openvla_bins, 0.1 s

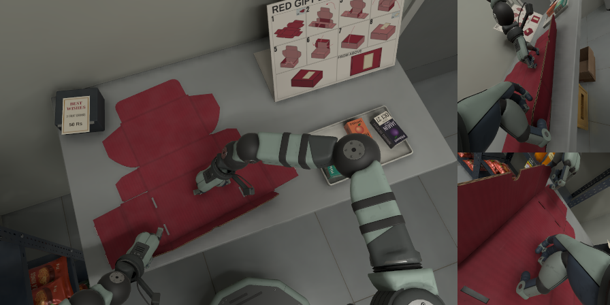R -43 102 1066, 15 29 95, -94 35 4, 27, tips 13 12 91, 13 66 91, 5 37 62, -9 34 55. L -190 248 970, 2 27 96, -34 90 -25, 27, tips 13 -12 90, 13 -66 92, 5 -37 62, -9 -34 56. Base. Camera 1038, 2 -35 -93

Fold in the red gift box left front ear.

128 128 128 128 128 128 103 128 128 128 128 128 128 128 128 128 128 128 128 126 120 131 128 128 128 86 128 128 128 128 128 128 128 128 128 128 128 128 128 128 128
